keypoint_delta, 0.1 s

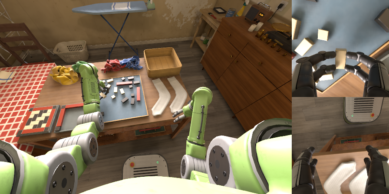R 260 671 276, 0 100 0, -100 0 -8, 126, tips 18 -74 147, 18 74 147, -18 74 147, -18 -74 147. L -332 696 472, 0 100 1, -62 1 -79, 21, tips 18 19 130, 18 -17 130, -18 -18 130, -18 18 130. Base. Camera 742, 0 84 55, 100 0 0

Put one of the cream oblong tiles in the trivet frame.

R500500500 L468494483512499509488500490t500497499i500507497m500507497r500492496 B500500500
